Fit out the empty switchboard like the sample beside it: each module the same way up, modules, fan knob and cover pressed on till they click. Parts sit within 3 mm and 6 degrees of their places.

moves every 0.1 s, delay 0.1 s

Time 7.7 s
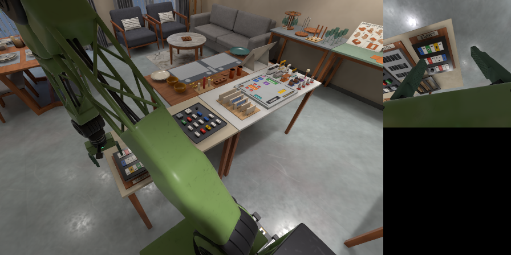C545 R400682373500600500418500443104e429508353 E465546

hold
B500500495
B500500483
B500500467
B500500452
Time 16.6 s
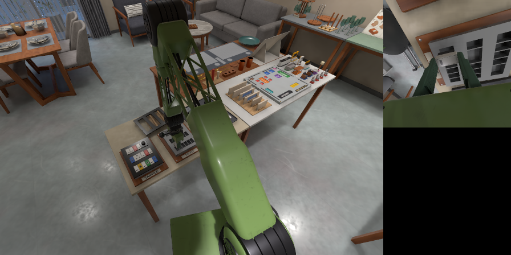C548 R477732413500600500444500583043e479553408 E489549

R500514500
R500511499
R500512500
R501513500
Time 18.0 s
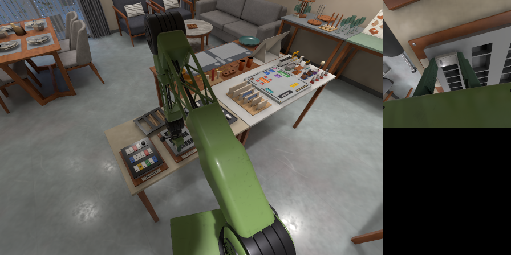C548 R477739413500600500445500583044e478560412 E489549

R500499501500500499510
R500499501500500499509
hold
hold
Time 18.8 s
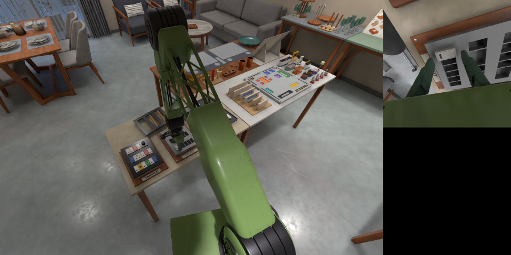C548 R480731416500600500445500583060e482552410 E489549

R544491534500499501500
R549496539
R550499540500499500500
R551500541500498500500
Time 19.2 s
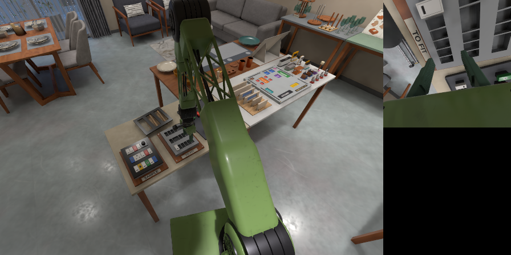C548 R497729429500600500444500583060e498550415 E489549

R553500541
R553500541
R553500542500499500500
R553500542
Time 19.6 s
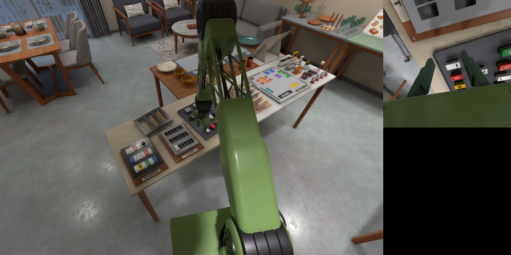C548 R523729450500600499442500581060e526553422 E489549

R551500540501499499500
R547502537501498499500
R540504533
R533507527
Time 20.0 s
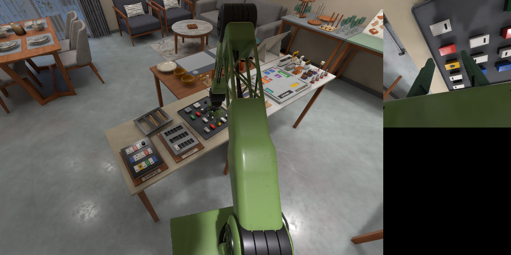C548 R542729464500600500440500580060e540556425 E489549

R523511518
R512514509
R505512504
R501506501500499500500
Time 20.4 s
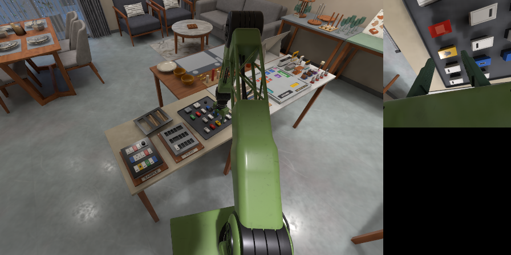C548 R550734471500600500440500580060e548563428 E489549

hold
hold
R499500500
hold
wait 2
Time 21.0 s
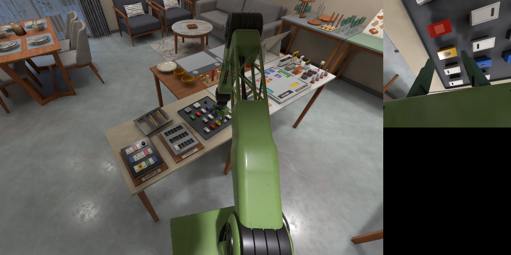C548 R550735471500600500440500580060e549564428 E489549

R499500500
hold
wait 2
R500508500
R500515500500499500500
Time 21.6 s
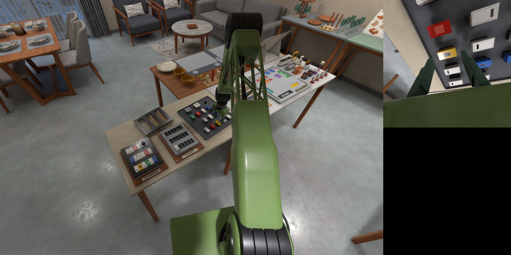C548 R550735471500600500440500580060e548564428 E489549

R501517501
R501514501501499500478
R500509500
hold
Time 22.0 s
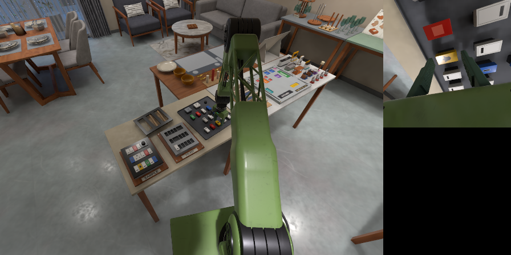C548 R550742471500600500438500579053e549570431 E489549

hold
hold
hold
R500500500500500500493
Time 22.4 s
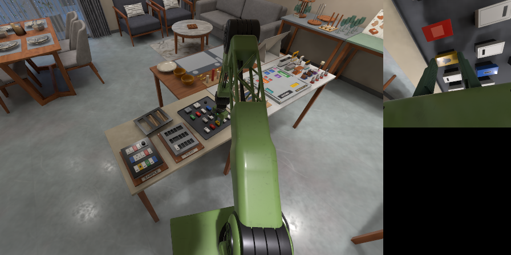C548 R550742471500600501438500579044e549570431 E489549

hold
R500500500
hold
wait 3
R499484499
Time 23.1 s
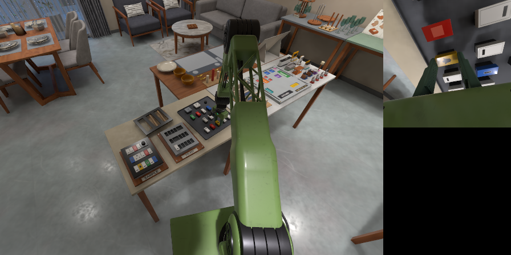C548 R550742471500600501438500579043e549570431 E489549

R497469497
R486463488
R473468479499501500500
R460480469499502500500
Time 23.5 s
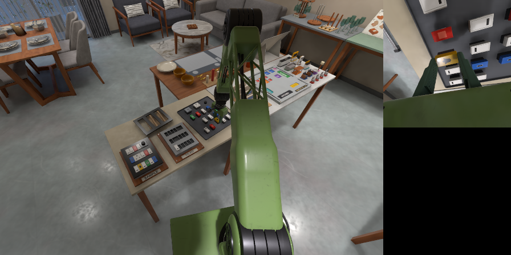C548 R544728466500600501439500579043e544557425 E489549

R452490461
R449498459500501500500
R449500459500502500500
R449500459
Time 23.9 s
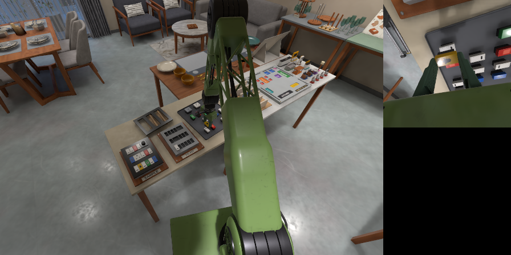C548 R522726449500600501441499581043e526550420 E489549

R449500459499501500500
R449501459499502500500
R450501459
R453500462500501500500
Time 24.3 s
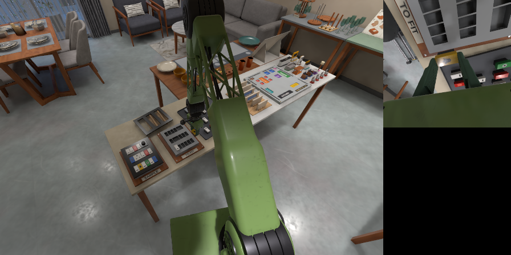C548 R503726433500600501443500582043e510548417 E489549

R457500466500501500500
R464502471500502500500
R472503477
R482506485
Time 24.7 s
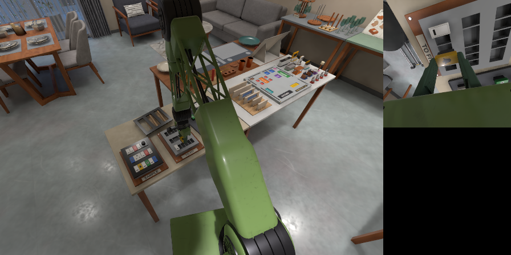C548 R484727418500600501445499583043e488548409 E489549

R490508492
hold
R499501500
hold
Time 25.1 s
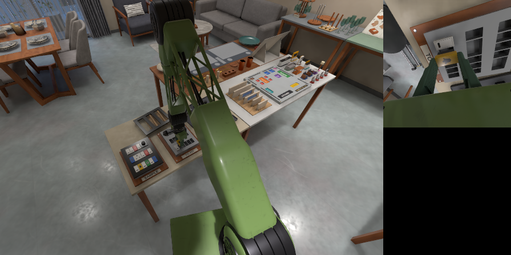C548 R482729416500600501445500583043e484550409 E489549

hold
R501509500
R501516500
R500517501
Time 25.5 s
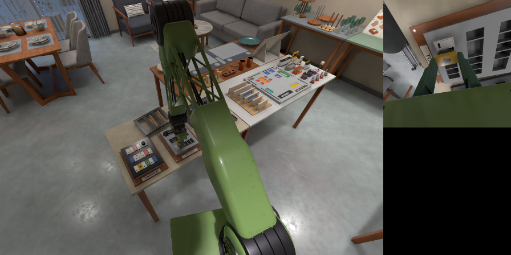C548 R482732416500600501445500583043e484553411 E489549

R500513500
R500511499
R500512500
R500513500
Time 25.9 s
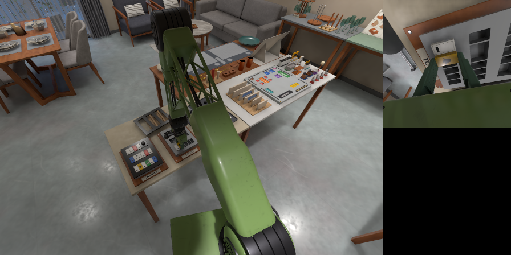C548 R482737416500600501444499583043e483558413 E489549

R500515500499500500504
R500515500
R500512500
R500506500
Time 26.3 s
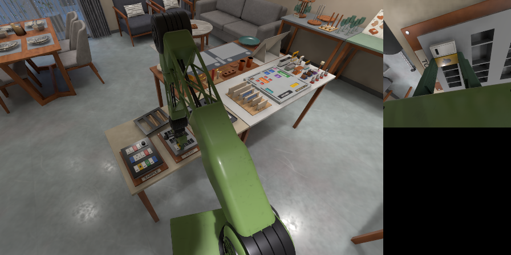C548 R482739417500600500445500583044e483560415 E489549

R500500500
R500499500
hold
hold
R500499500500500500510
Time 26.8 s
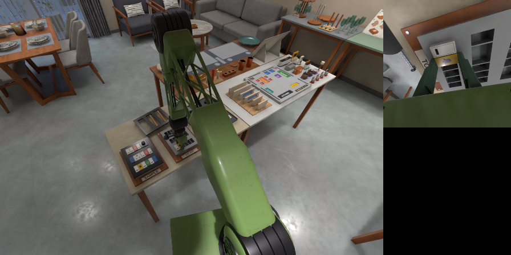C548 R482739416500600500445500583044e483560414 E489549

R500499500500500500509
hold
hold
R501493502500500500507
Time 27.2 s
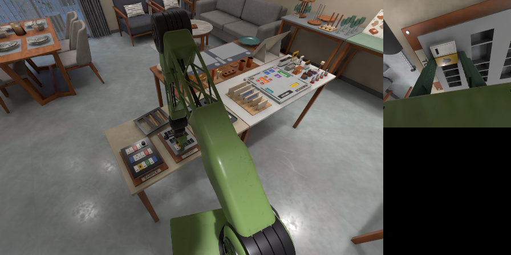C548 R482738416500600500444500583053e483559414 E489549

R504480504
R514475511
R528480522500499500500
R538490531
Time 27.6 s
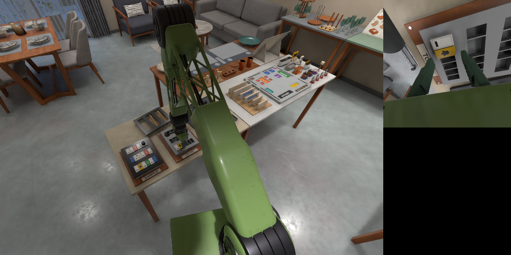C548 R486731420500600500444500583060e492551413 E489549

R541496533500499500500
R541499532500498500500
R544500536500498500500
R547500538500498500500
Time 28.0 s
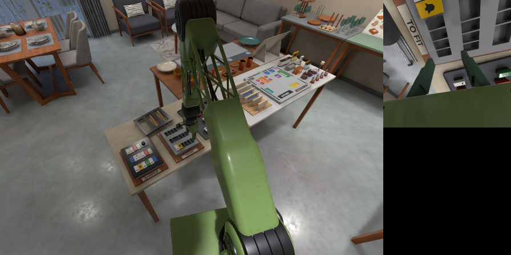C548 R501729432500600500443500582060e505551417 E489549

R546501537500498500500
R541503533500498500500
R534507527501498500500
R526510521
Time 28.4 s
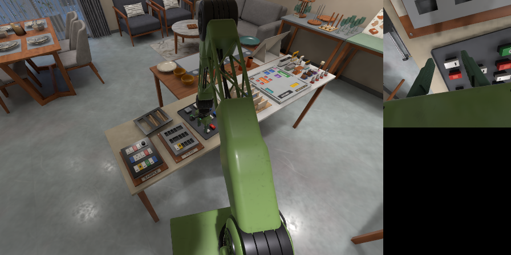C548 R523730450500600500440500580060e527555423 E489549

R515512513500499499500
R506513505
R501509501
hold
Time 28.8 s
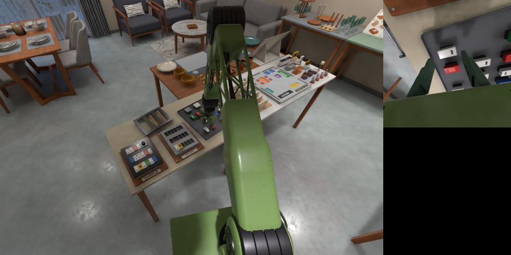C548 R529735454500600500439501579060e531560426 E489549

hold
hold
R498507500
R497514499
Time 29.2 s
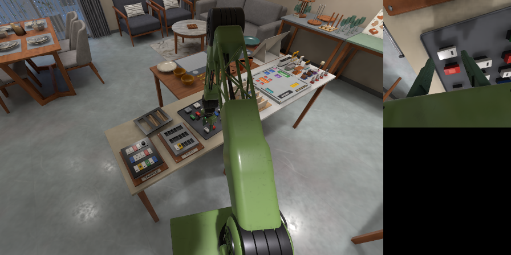C548 R528735454500600500439500579060e531560426 E489549

R498517499
R499514499500499501478
R500508500
R500503500501500500500
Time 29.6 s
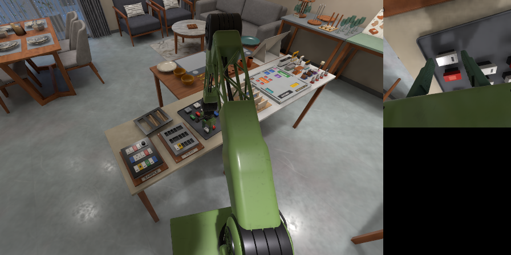C548 R528742454500600500438500579057e530566429 E489549

R500500500
hold
hold
R500499500500500500493
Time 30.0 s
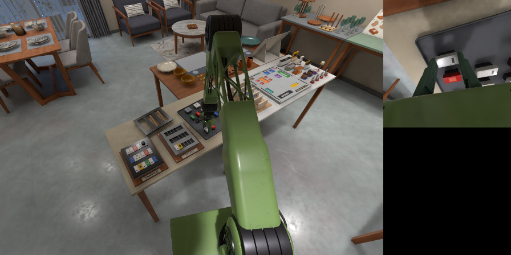C548 R528742454500600501438500579044e530566428 E489549

hold
R500500500
hold
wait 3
R500492500500498500500
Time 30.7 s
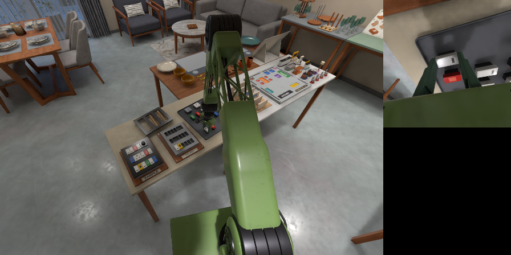C548 R528742454500600501438499579043e530566428 E489549

R500484499500494500500
R498476498500485500500
R495475496499476500500
R490476492499467500500
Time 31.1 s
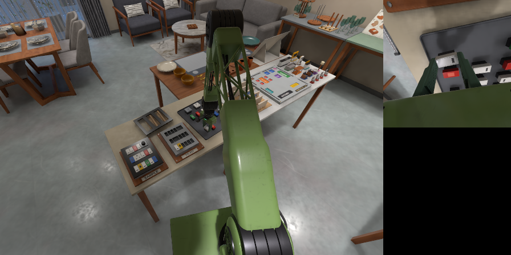C548 R527736454500600501430499571043e530560426 E489549

R485480487500460500500
R480485484500456500500
R477491481500455499500
R475496480500455500500
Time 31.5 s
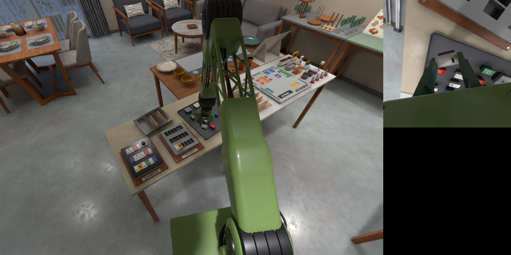C548 R521727449500600500402500522043e525551421 E489549

R475498480500455500500
R475499479500453500500
R475500479499454500500
R475500479499454500500
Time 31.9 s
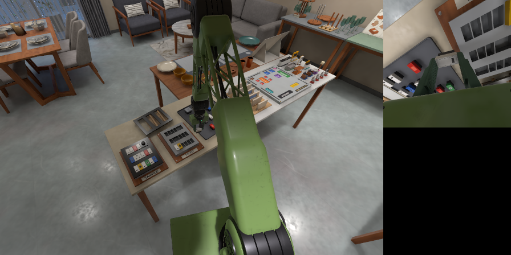C548 R511726440500600501411500455043e515549418 E489549

R475500479500454500500
R474500478500453500500
R474501478500452500500
R475501479500453500500
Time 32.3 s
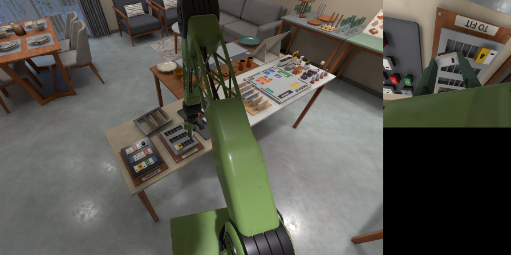C548 R498726429500600500470500405043e501548414 E489549

R477501481500453500500
R482501484499459500500
R487502489499471500500
R491503491500479501500
